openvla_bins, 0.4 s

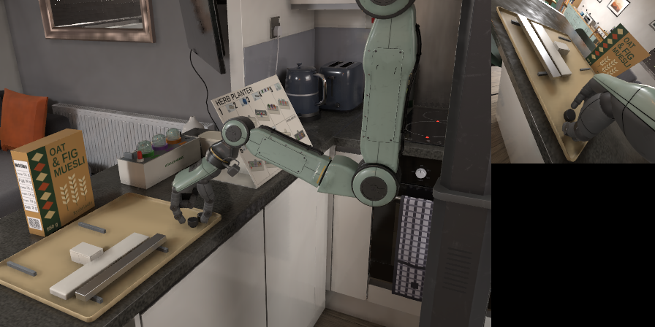R -137 140 1223, 1 90 43, -100 1 0, 22, tips 20 28 149, 20 85 150, 8 52 90, -13 48 80. Base. Camera 603, -4 -93 -37

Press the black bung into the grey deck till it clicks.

128 128 128 128 128 128 28 128 130 128 129 124 128 128 128 128 128 128 128 128 128 128
